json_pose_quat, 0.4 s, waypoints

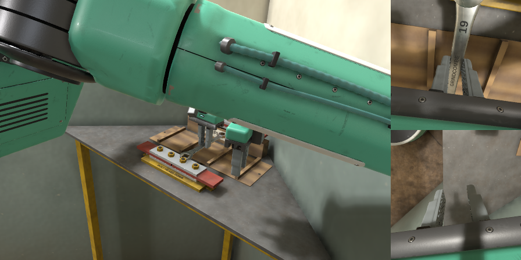R 460 -247 1010, 0 0 -100, 98 22 0, 32. L 639 -15 913, 0 0 -100, 3 100 0, 18. Base. Camera -83 -532 1403, 71 55 -45, 63 -78 4
{"right": {"position": [0.460, -0.247, 1.010], "rotation": [0.000, -0.625, -0.781, 0.000], "gripper": 0.032}, "left": {"position": [0.639, -0.015, 0.913], "rotation": [0.000, -0.017, -1.000, -0.001], "gripper": 0.018}, "base": [0.000, 0.000, 0.000]}

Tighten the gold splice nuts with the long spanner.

{"left": {"position": [0.631, -0.017, 0.913], "rotation": [0.001, -0.017, -1.000, 0.000], "gripper": 0.000}}
